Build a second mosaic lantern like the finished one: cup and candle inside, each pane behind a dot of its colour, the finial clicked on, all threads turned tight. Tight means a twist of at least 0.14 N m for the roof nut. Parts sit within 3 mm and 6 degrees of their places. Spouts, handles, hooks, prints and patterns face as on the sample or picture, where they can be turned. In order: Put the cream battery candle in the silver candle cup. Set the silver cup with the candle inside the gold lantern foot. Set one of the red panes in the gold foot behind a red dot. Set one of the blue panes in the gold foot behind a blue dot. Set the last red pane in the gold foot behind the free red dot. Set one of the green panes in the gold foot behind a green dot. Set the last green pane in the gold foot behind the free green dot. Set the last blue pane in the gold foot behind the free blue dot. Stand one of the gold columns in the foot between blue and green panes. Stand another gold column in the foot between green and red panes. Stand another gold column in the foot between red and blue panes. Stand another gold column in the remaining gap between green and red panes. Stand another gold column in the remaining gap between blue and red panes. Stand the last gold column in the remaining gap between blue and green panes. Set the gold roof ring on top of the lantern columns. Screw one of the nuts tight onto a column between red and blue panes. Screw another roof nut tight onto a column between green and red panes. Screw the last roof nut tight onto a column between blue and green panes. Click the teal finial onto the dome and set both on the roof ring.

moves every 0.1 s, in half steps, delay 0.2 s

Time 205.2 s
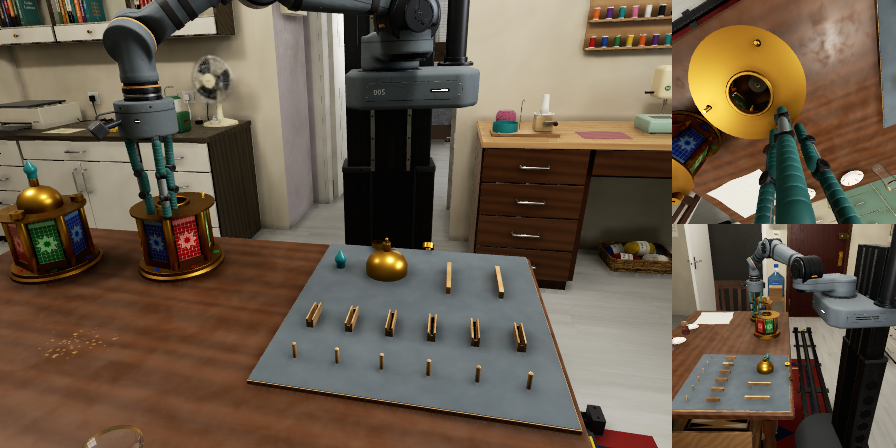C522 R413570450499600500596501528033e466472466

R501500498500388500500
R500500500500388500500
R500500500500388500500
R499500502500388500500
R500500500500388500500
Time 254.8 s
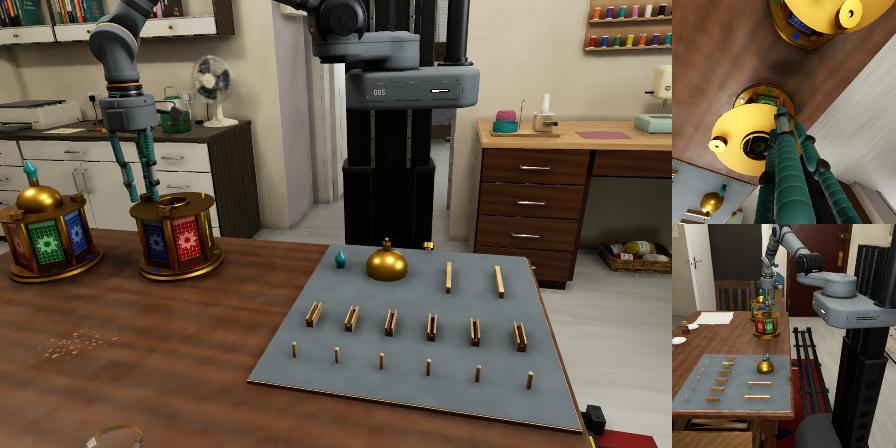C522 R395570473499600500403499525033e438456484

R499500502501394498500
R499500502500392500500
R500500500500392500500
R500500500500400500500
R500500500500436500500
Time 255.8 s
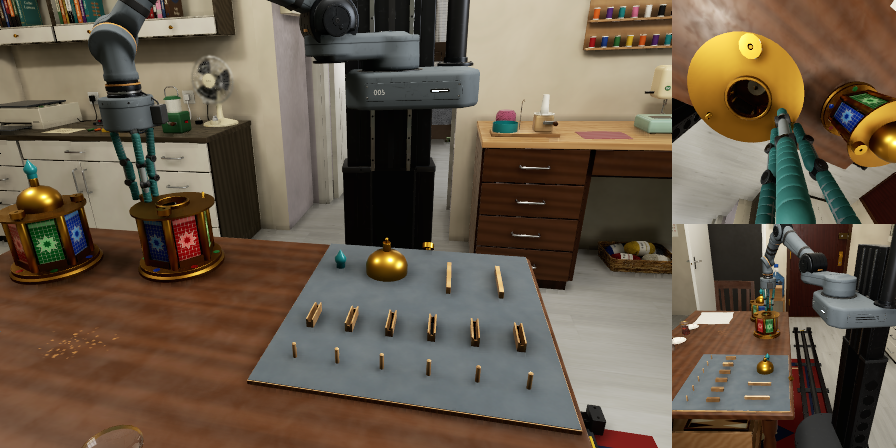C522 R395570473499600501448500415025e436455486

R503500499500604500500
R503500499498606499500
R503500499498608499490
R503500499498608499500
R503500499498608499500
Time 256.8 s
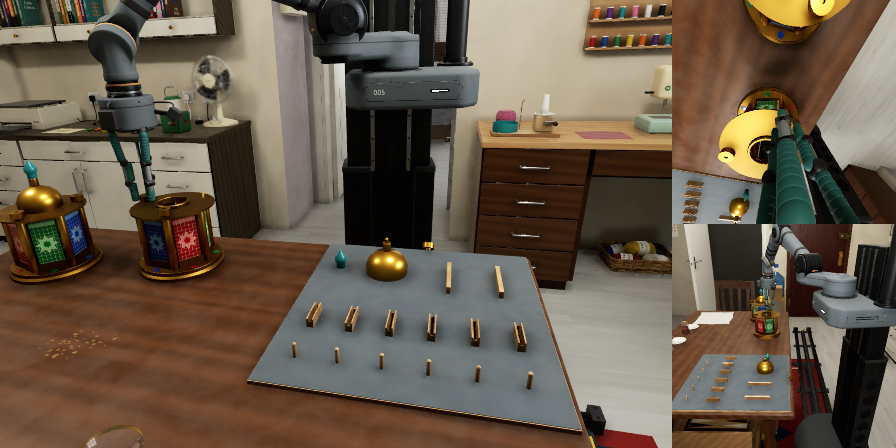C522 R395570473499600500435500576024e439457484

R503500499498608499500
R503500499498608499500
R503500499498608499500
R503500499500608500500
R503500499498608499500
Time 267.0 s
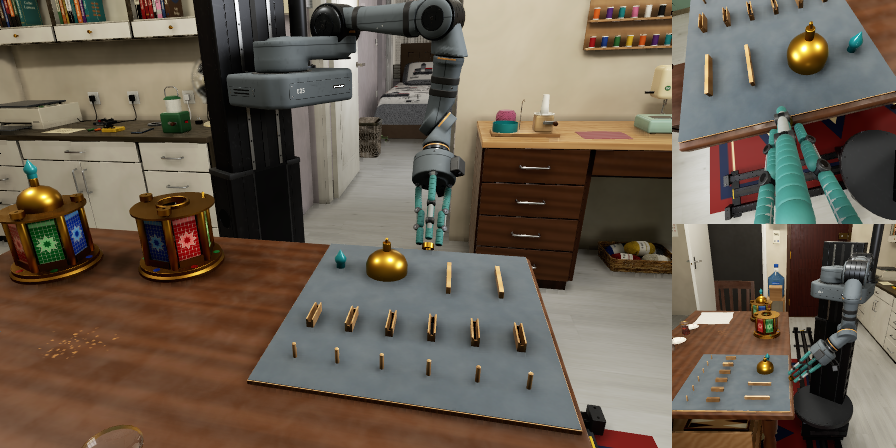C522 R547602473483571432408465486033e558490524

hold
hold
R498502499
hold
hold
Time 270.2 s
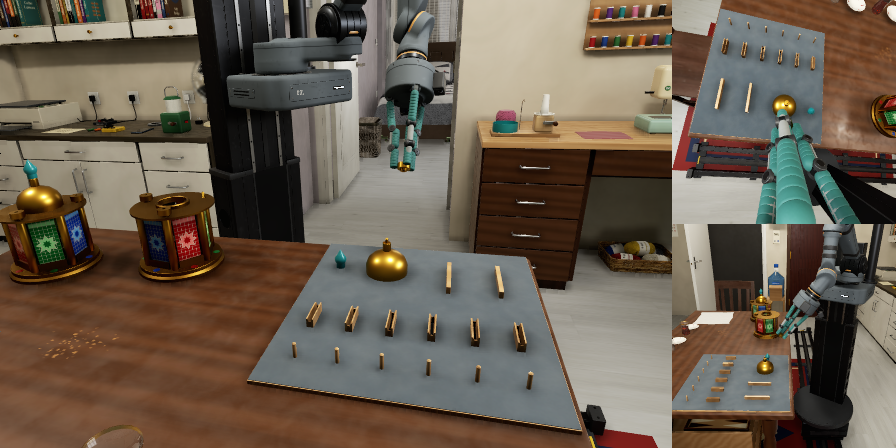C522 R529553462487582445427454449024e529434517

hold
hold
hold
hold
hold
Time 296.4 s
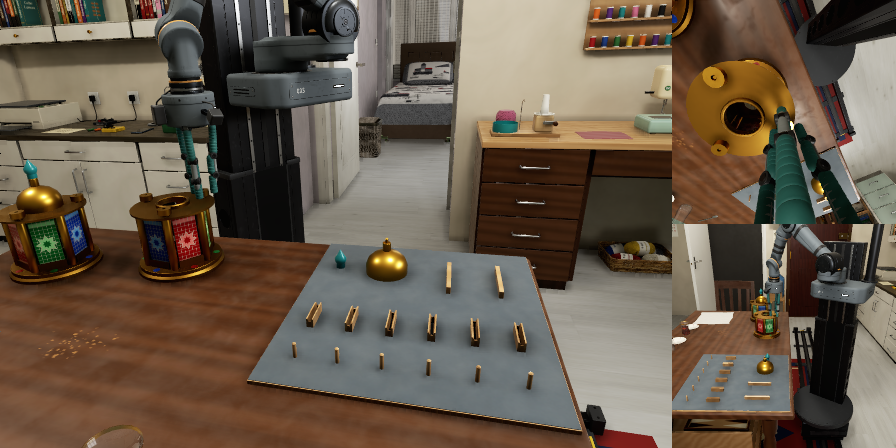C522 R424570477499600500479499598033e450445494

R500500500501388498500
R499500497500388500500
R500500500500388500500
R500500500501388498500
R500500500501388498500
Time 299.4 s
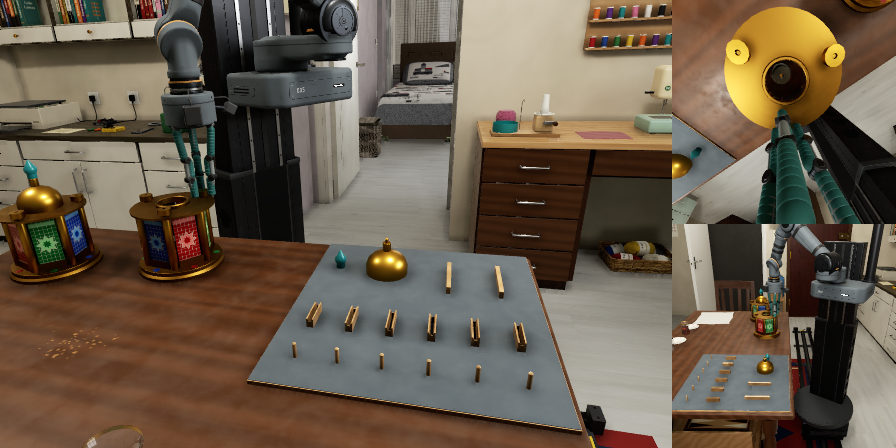C522 R424570477500600500406500534024e449445494

R499500502499612502500
R499500502500610500500
R499500502500612500500
R499500502502612501500
R499500502502612501500
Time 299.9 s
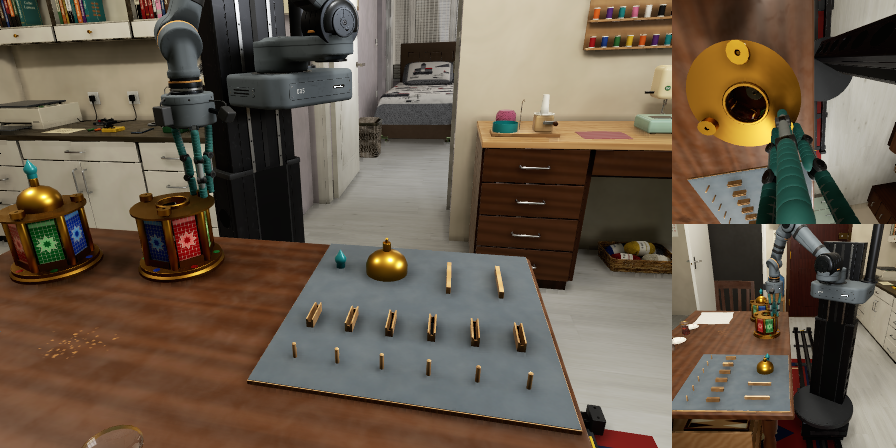C522 R424570477500600500482500598024e449445494

R499500502502612501500
R499500502501612503500
R499500502501612503500
R499500502500612500500
R499500502500612500500
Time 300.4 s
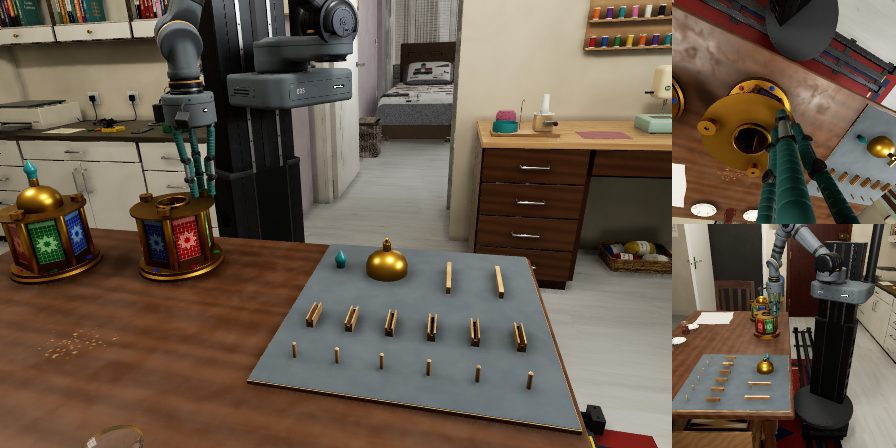C522 R424570477499600500576500565024e449445494

R500500500502612501500e504504500
R500500500502612501500
R499500502500612500500
R499500502500612500500
R499500502502604501500
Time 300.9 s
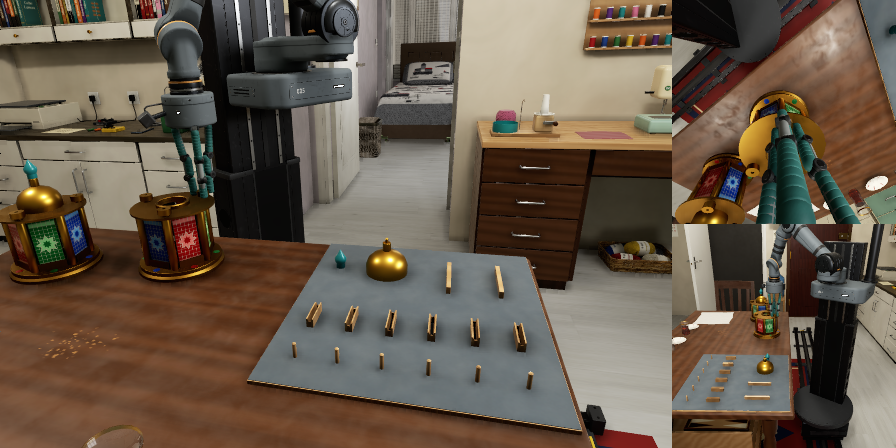C522 R424570477500600500594500467024e449445494

R500500500502566501500
R500500500500524500500
hold
hold
R499500502500500500510
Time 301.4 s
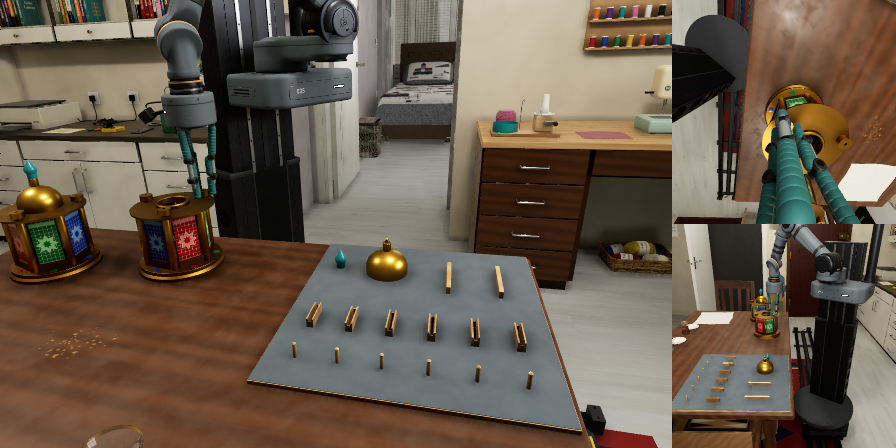C522 R424570477500600500567500426024e449445494

R499500502500492500509
R500500500500454500500
R501500498500416500500
R501500498500396500500
R500500500500394500500
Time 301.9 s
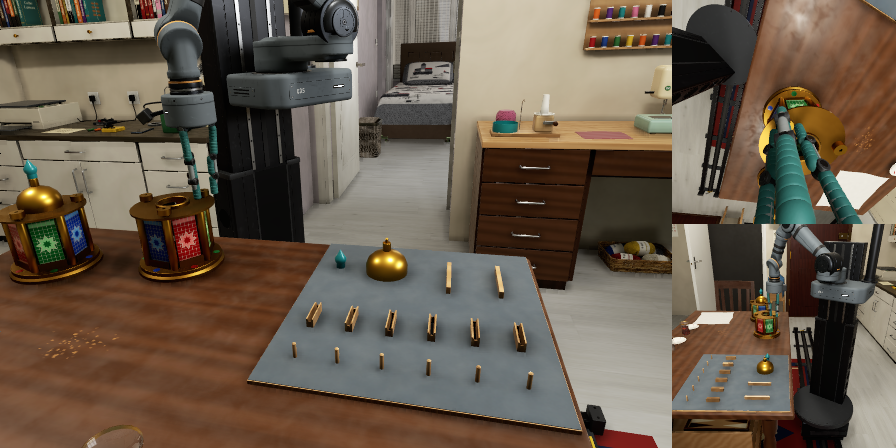C522 R424570477500600500587500450033e449445494

R499500502500394500500
R500500500500394500500e506504506
R500500500500392500500
R500500500500392500500
R500500500501394498500
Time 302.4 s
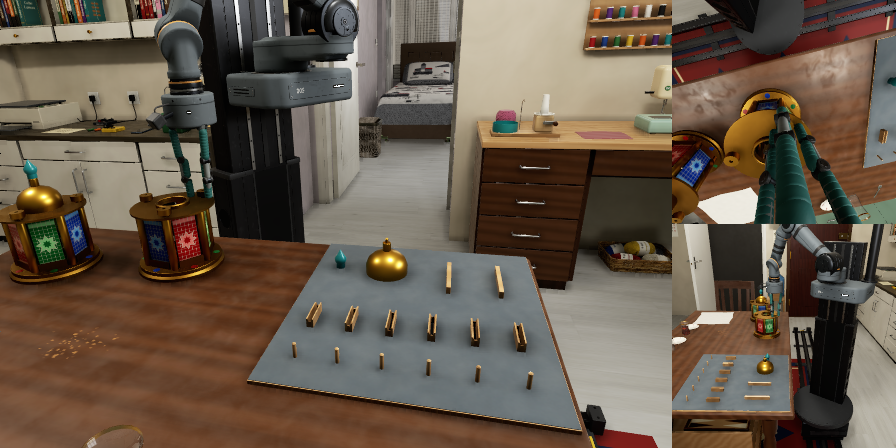C522 R424570477499600500589501546033e450446494

R500500500501394498500
R500500500500394500500
R500500500498394499500
R500500500501392498500
R500500500501394498500
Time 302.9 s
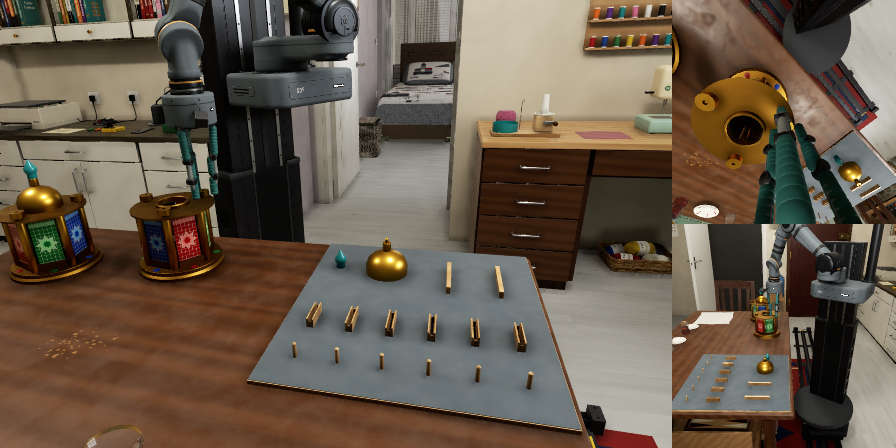C522 R424570477499600500510500600033e449445494

R500500500500392500500
R500500500498392499500
R500500500500394500500
R500500500500394500500
R500500500501394498500
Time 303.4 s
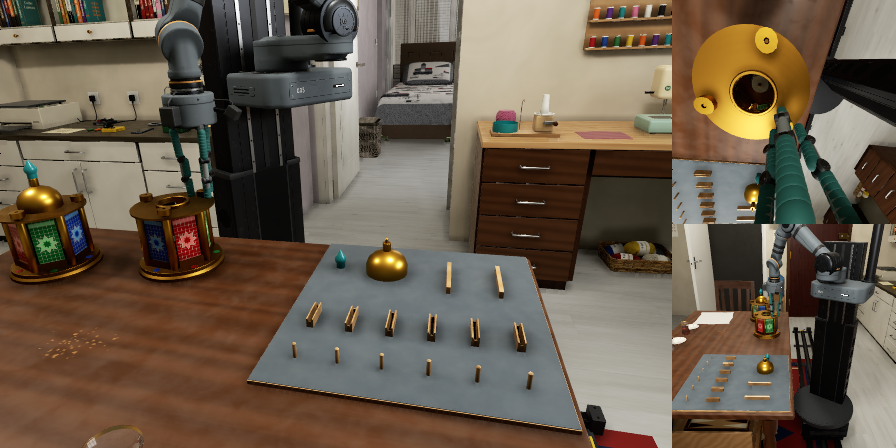C522 R424570477499600500422499562033e449445494

R500500500501394498500e502502501
R500500500500392500500
R500500500500392500500
R500498500500392500500
R500500500501394498500
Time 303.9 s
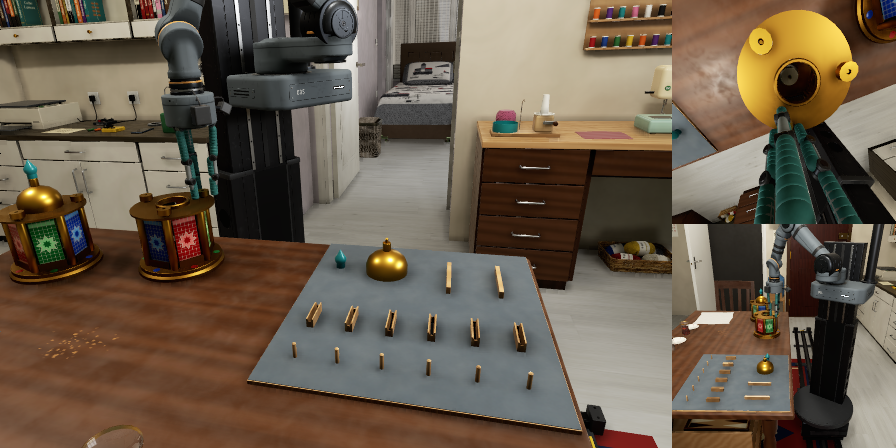C522 R424570477499600500405499468033e449445494

R500500500500394500500
R500500500500394500500
R500500500500392500500
R500500500500400500500
R500500500500438500500
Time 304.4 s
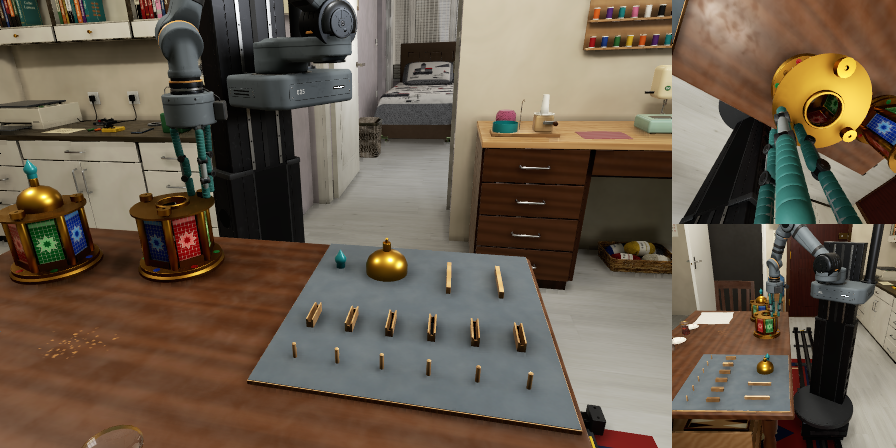C522 R424570477499600500475500403033e449444493

R500500500500476500485
hold
R500502500500508500500
R500502500500546500500
R500502500500584500500e504506505
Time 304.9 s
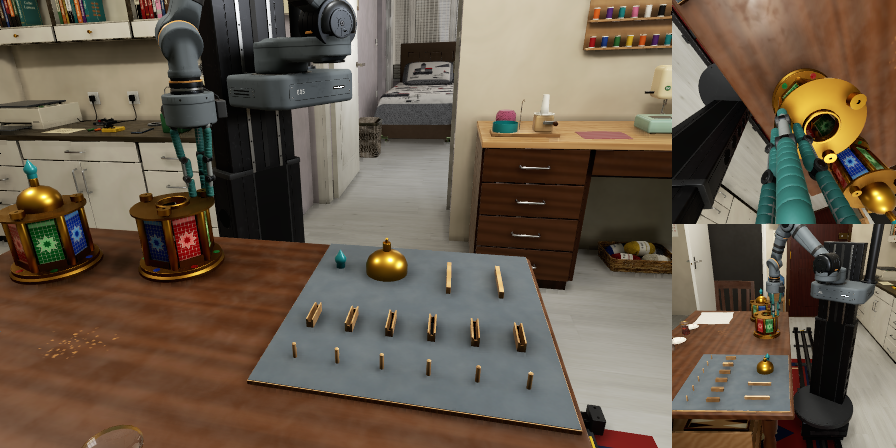C522 R424570477499600500501500400025e449444493

R500500500500602500500
R499500502500606500490
R500500500500606500500
R500500500500606500500
R499500502500606500500
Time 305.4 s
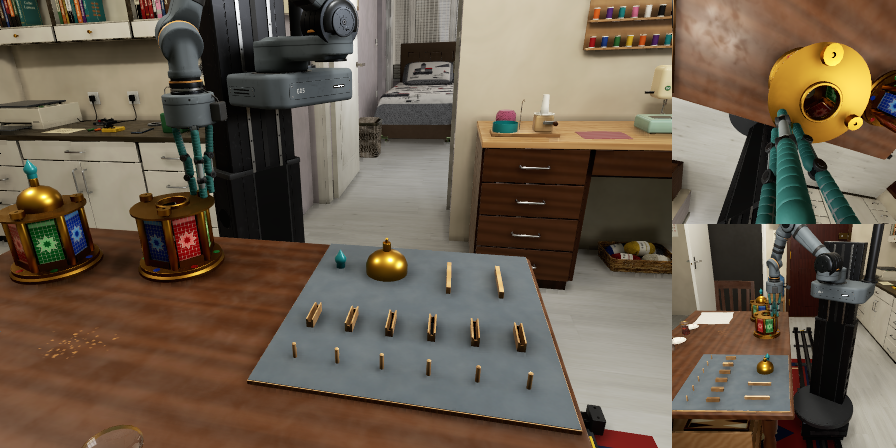C522 R424570477499600500423499436024e449445494

R499500502500606500500
R500500500500606500500
R500500500500606500500
R500500500500606500500
R500500500500606500500e504502505
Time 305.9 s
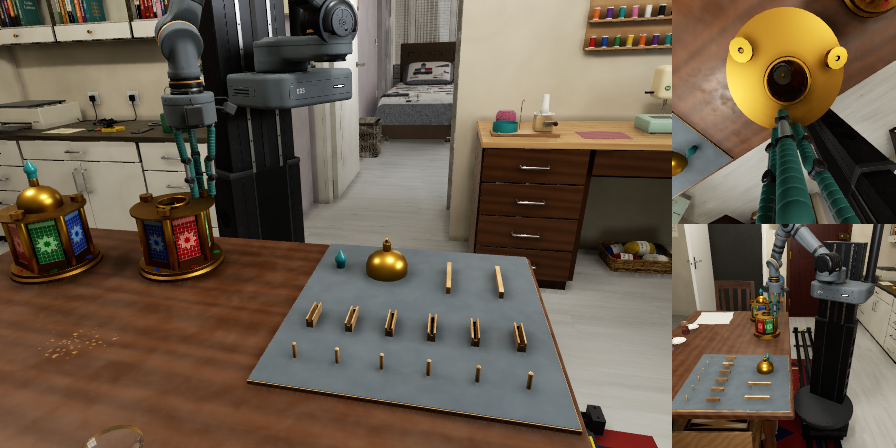C522 R424570477499600500404499529024e449445493

R499500502500604500500
R499500502500604500500
R500500500502606501500
R500500500502606501500
R499500502500606500500
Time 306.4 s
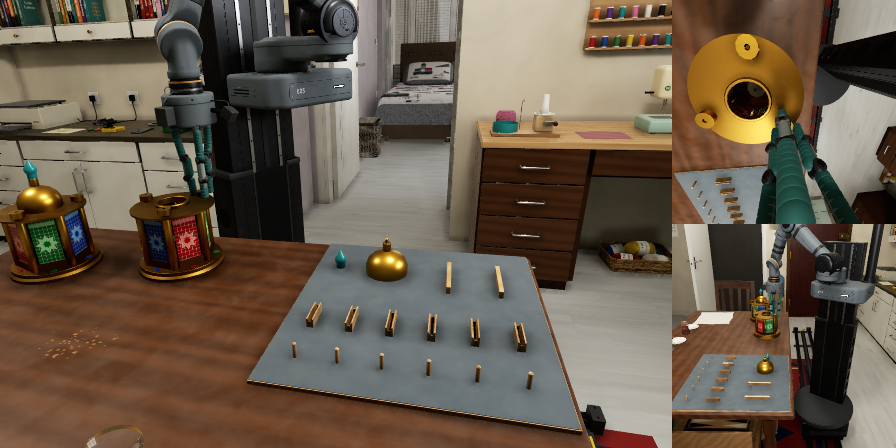C522 R424570477500600500470500596024e449445494

R499500502499606502500
R499500502499606502500
R499500502500606500500
R499500502500606500500e501504503
R500500500502604501500
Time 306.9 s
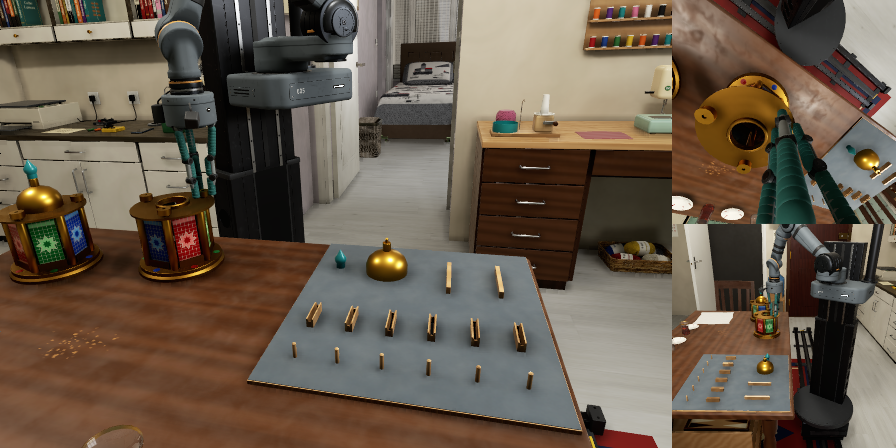C522 R424570477500600500563500578024e449445494

R500500500502590501500
R500500500500572500500
R499500502500540500500
R499500502500514500500
hold
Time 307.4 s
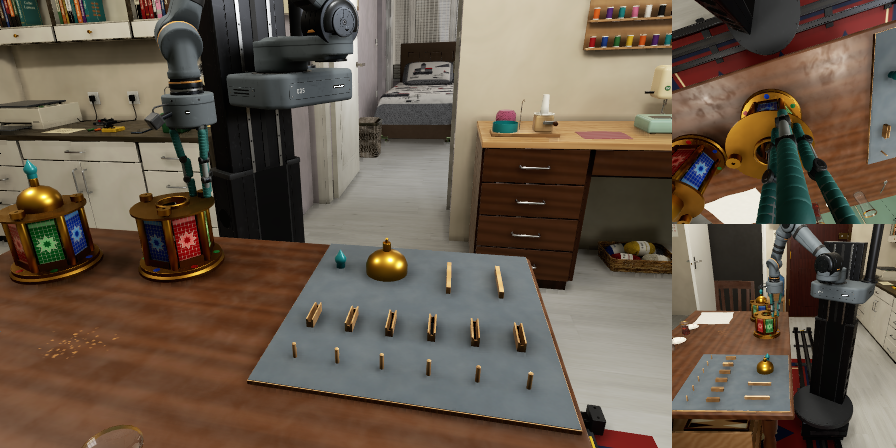C522 R424570477500600500598500518024e449445494

hold
R500500500500502500510
R500500500500502500509
hold
hold
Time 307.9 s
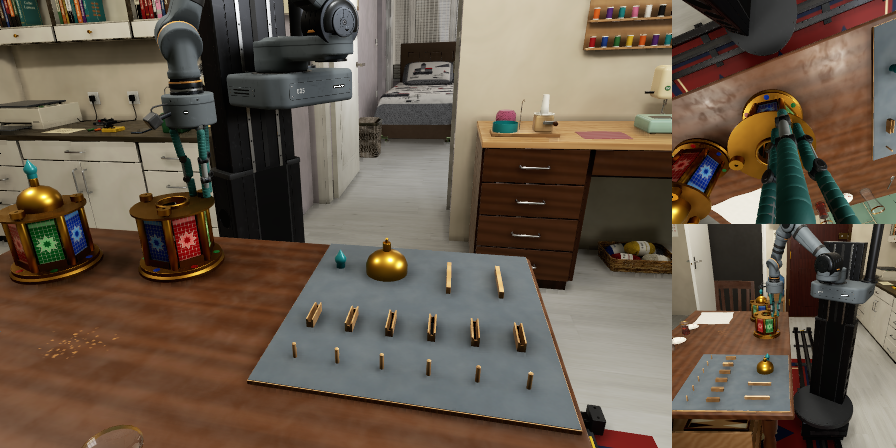C522 R424570477500600500599500516030e449445494

hold
hold
R500484500
R505466499500498500500
R523448493500490500500
R543442487500482500500
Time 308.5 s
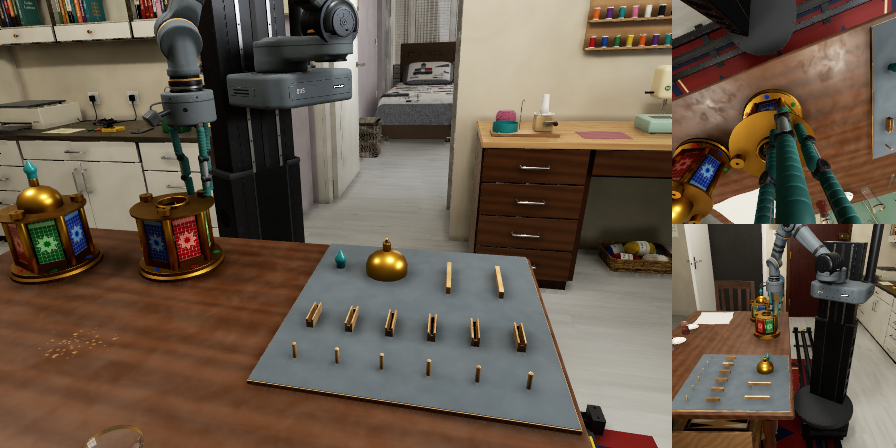C522 R424567477499600500599501517033e451443495

R564450480500474500500
R577466477501468498500
R584486474501464498500
R588504471501464498507
R588520471500462500500
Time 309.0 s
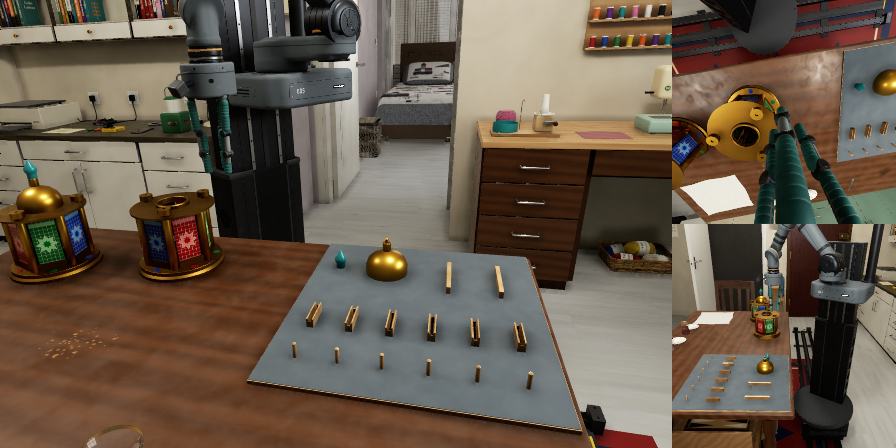C522 R441556471499600500591501540033e466434497

R588530471500462500500
R588538471501464498500
R588546471499464497500e543534475
R586554470498464499500
R585558472498464499500
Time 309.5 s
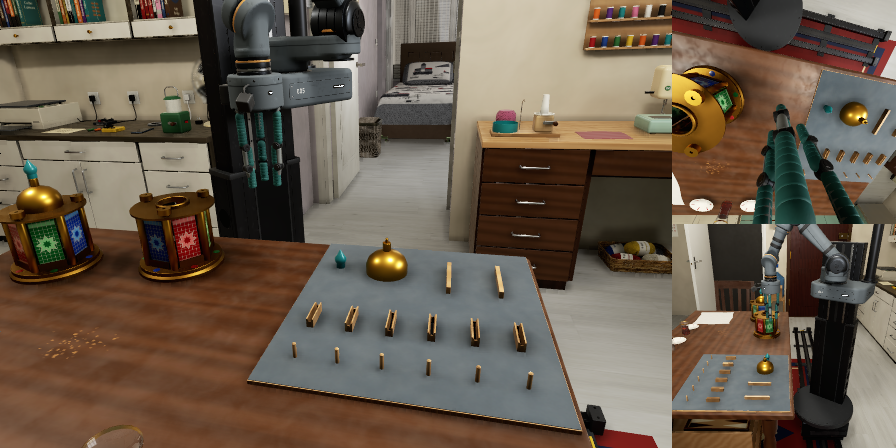C522 R465565463499600501572500569040e479440490

R583560471498464499500
R580564472498466499500
R579566473498466499500
R576566476498468499500
R562556479498474499500
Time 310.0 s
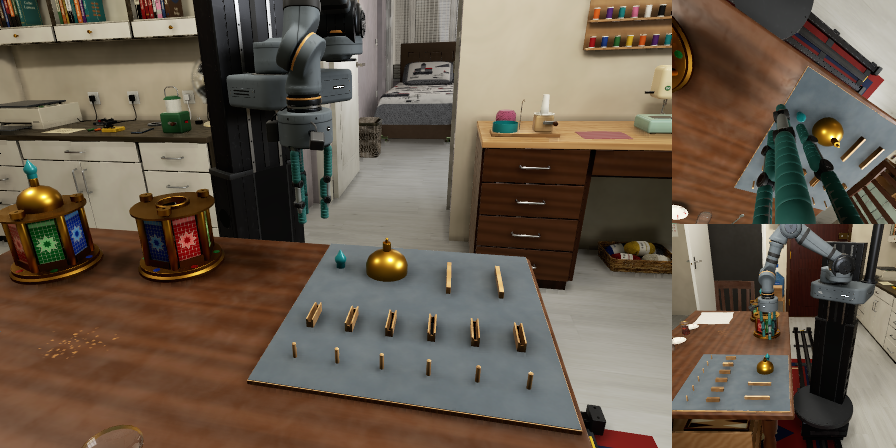C522 R487581455499600501546500589040e492454479

R544540485498480499500
R521520492
R507506497
hold
hold
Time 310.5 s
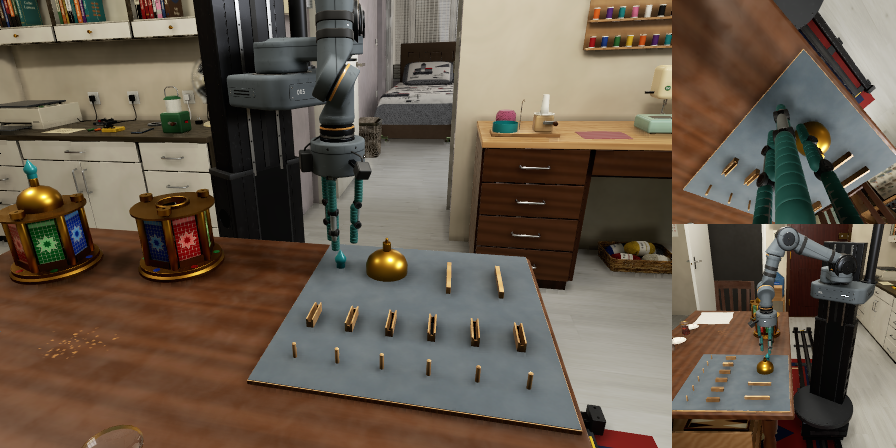C522 R498591452499600500532500595040e500462475

hold
R498512499
R498528499
R498540499498500499500
R499544502
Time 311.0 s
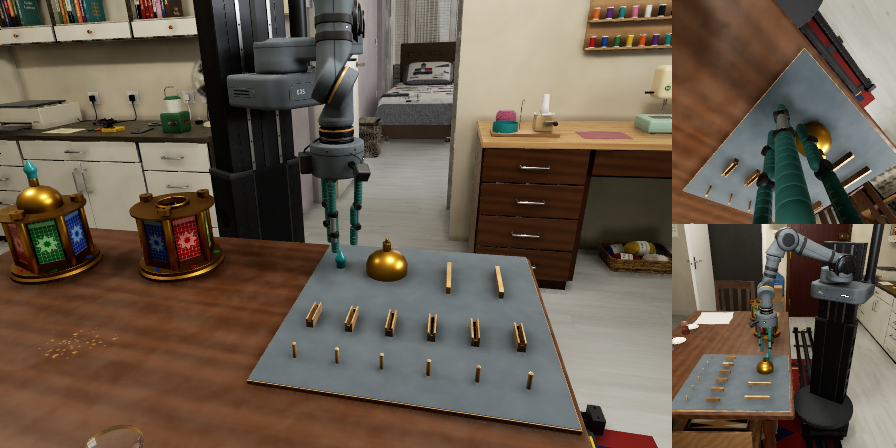C522 R498593451500600500532500595040e499464474

R499538502
R500528500500500500460
R500514500
hold
hold
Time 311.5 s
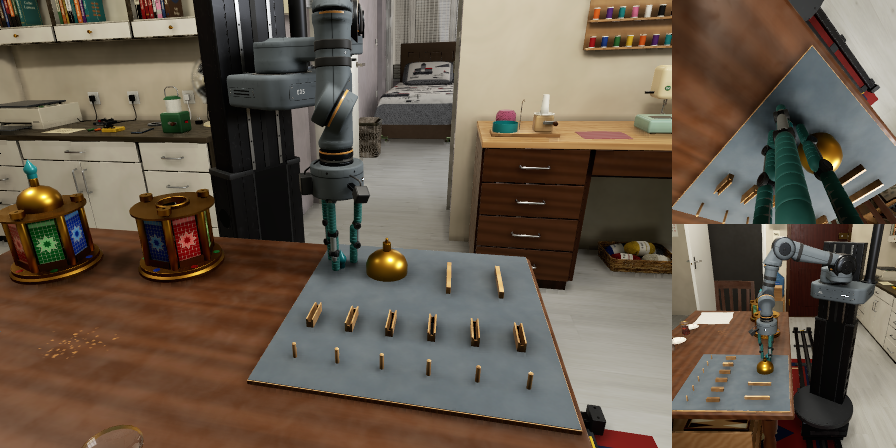C522 R497602452500600500532500595033e499472471

R500500500500498500500
hold
hold
R500482500
R502460501
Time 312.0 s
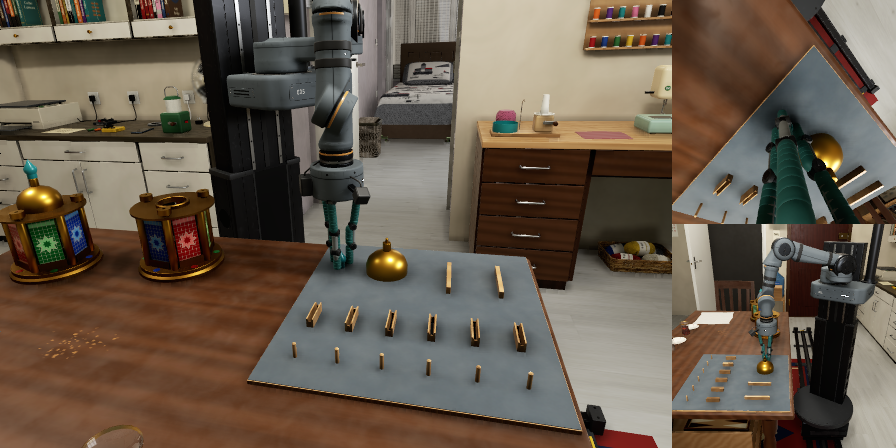C522 R497602452500600500531500595022e499472471

R510438499
R522426495500500500500
R542428488
R560438483
R574460479
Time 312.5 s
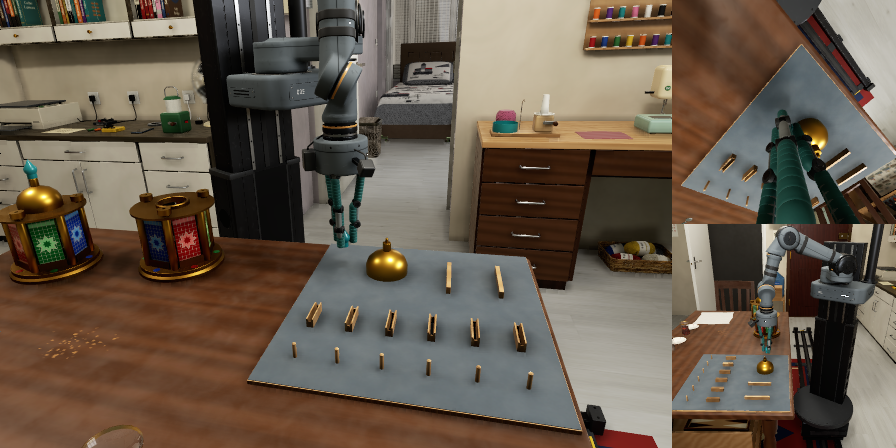C522 R502586450500600499531501595022e502459477

R577480477
R565498481
R546508486
R524506491
hold
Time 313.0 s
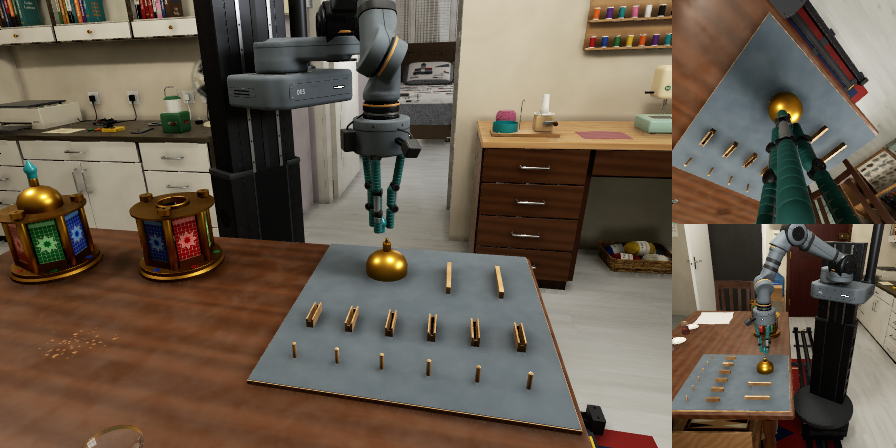C522 R519581445499600500531501595022e514458478

R500500500
hold
R500502500
R497506501
R497512501
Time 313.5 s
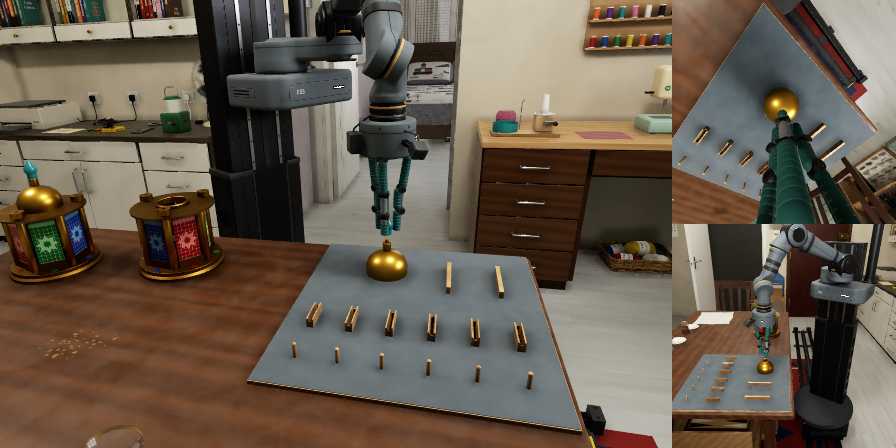C522 R520582445500600499531501595022e515458478

R499518502
R499518502
R500512500
hold
hold
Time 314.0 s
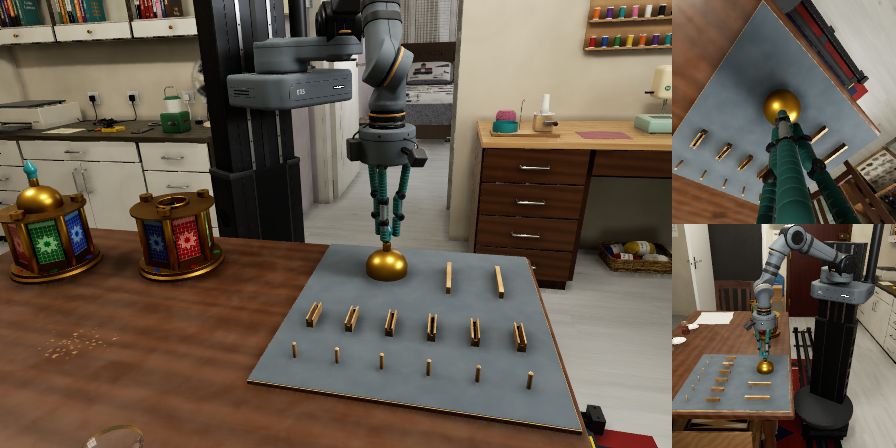C522 R520585445500600499531501595022e515461476

hold
R500506500
R500514500
R500520500
R500526500
R500526500
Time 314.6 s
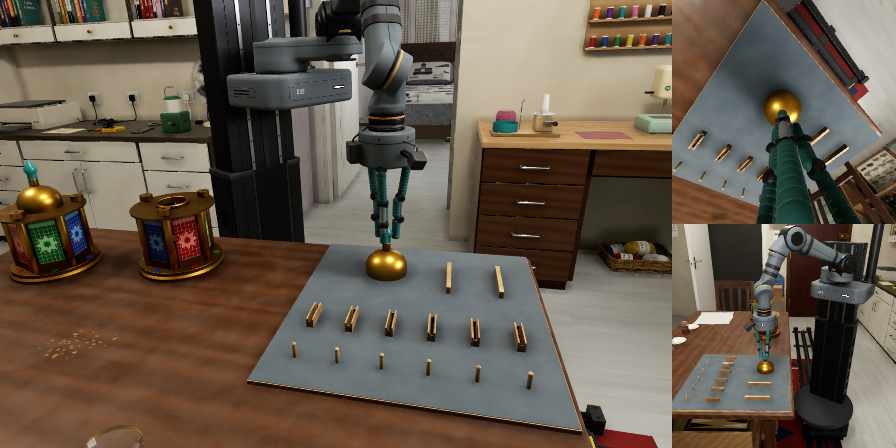C522 R520586445500600499531501595022e515462476

hold
hold
R500512500
R499496502
R497478501
R495458501
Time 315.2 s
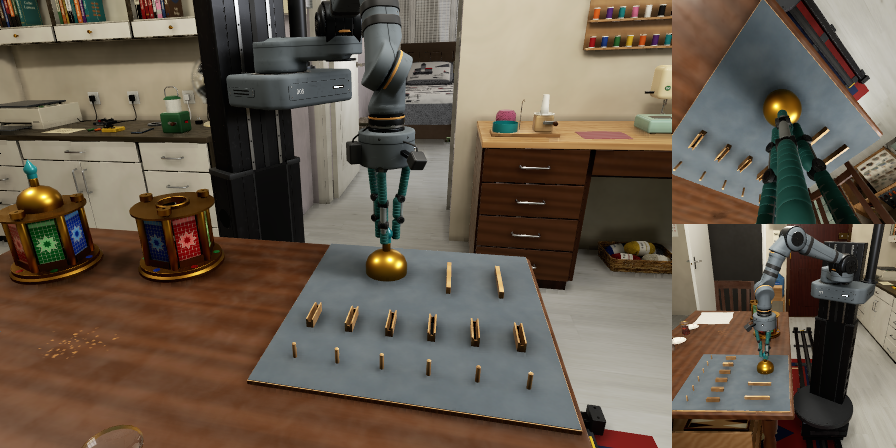C522 R520586445500600499531501595022e515461476

R484436504
R466420505
R444418511
R426424514
R412432517
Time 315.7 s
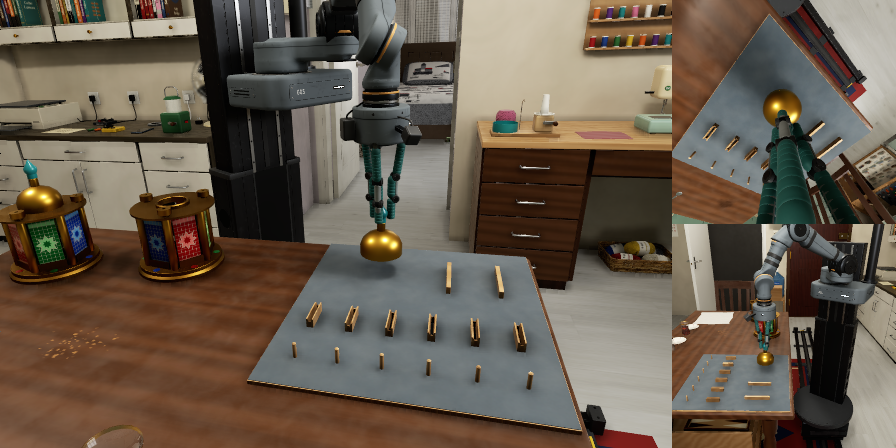C522 R515571446500600499531501595022e509448483

R407442518502498501500
R402452518
R401456517
R398462518
R397466519
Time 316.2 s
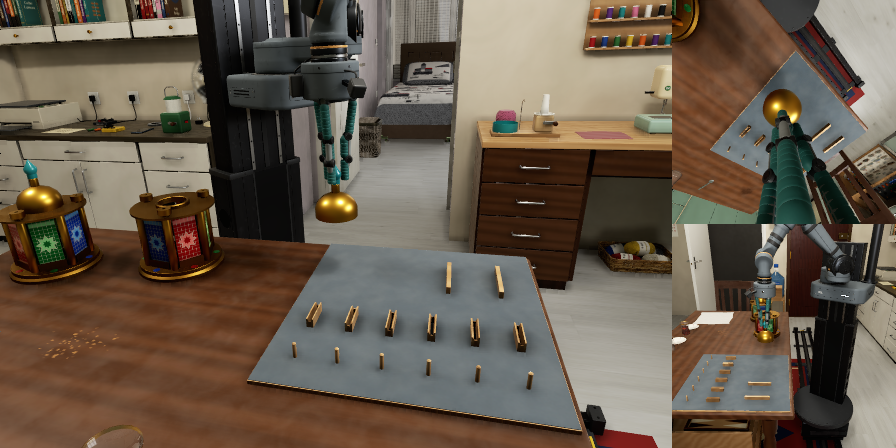C522 R491555451500600499531501595022e494435491

R394472520
R394474520
R394478517
R393482519
R391488518e444502503
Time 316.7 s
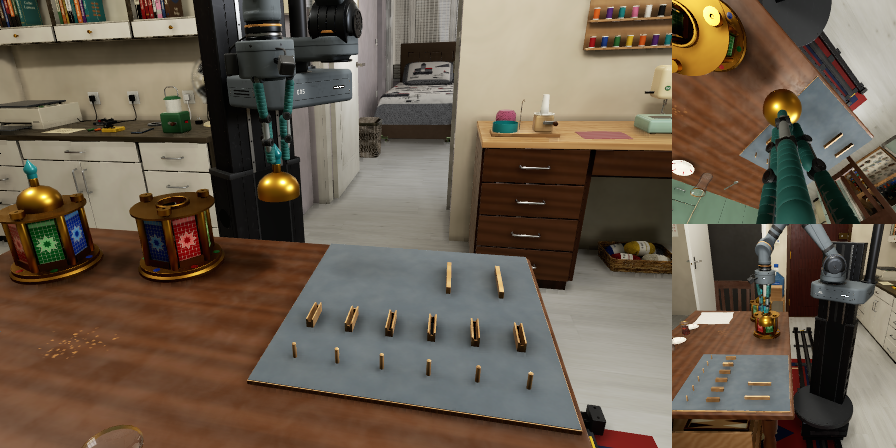C522 R462546456500600499530501595022e479430494

R393490519e443508501
R391496521
R390500520
R391508518
R396514517
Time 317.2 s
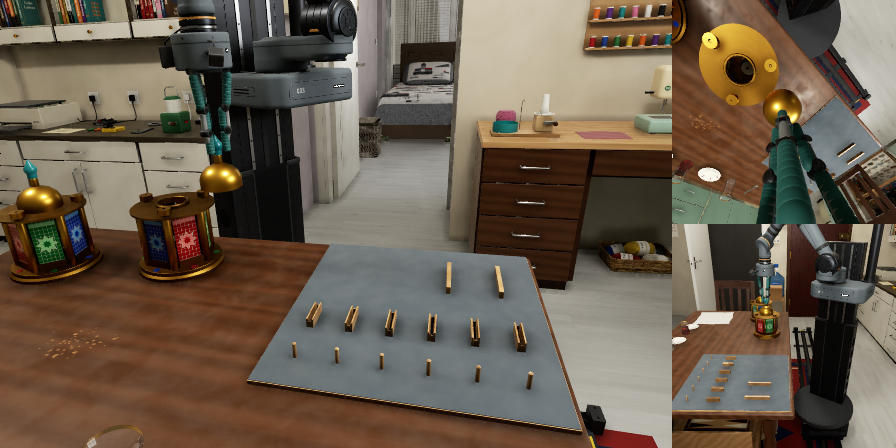C522 R433544462500600500531500595022e463431494

R416516515
R440516510
R471510506
R492502502
hold
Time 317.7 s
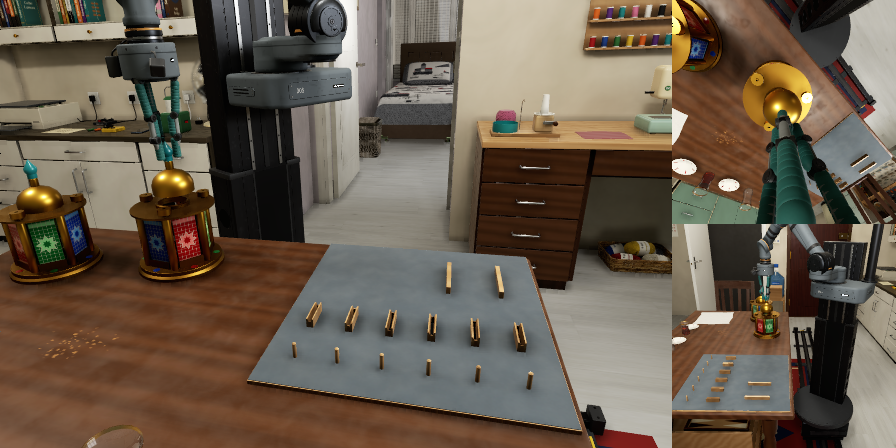C522 R411548467500600500531500595022e449436492

hold
hold
hold
R501510498
R501520498
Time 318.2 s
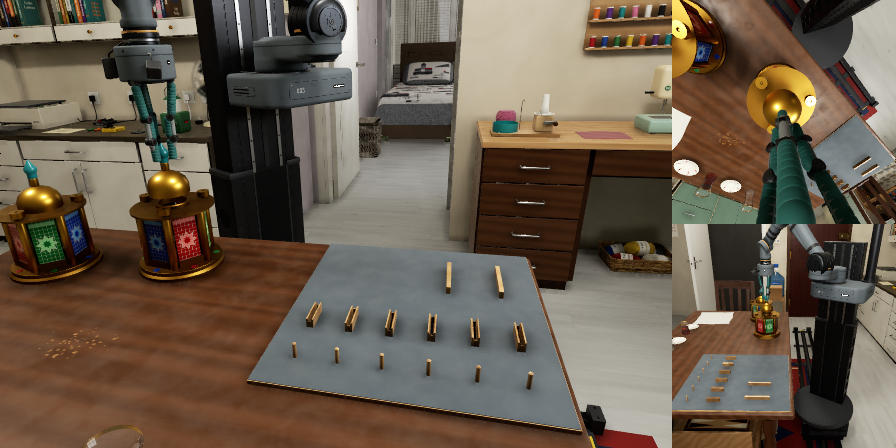C522 R410548467499600500531500595022e449436492

R501522498
R503520499498498499500
R502518501
R500514500500500500500
R500508500
